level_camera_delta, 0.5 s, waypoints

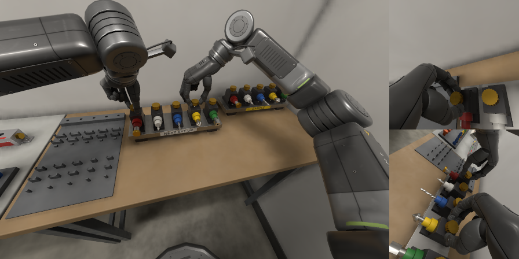R 20 254 377, -1 100 0, -98 -1 -21, 21, tips 15 29 124, 24 65 125, 6 65 125, -10 40 66, -21 39 59. L -171 253 329, -1 100 0, 64 0 -77, 20, tips 15 -28 124, 23 -63 125, 6 -64 124, -10 -40 65, -21 -39 59. Base. Head -15 31. Camera 362, 5 72 69, 100 -7 0

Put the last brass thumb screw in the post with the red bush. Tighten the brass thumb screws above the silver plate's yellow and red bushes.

R500500500500500500482t502519494i499489497m500490496r500500495l500500495 L500500499500500500483t502478493i498511497m499509497r500500494l501500496 B500500500
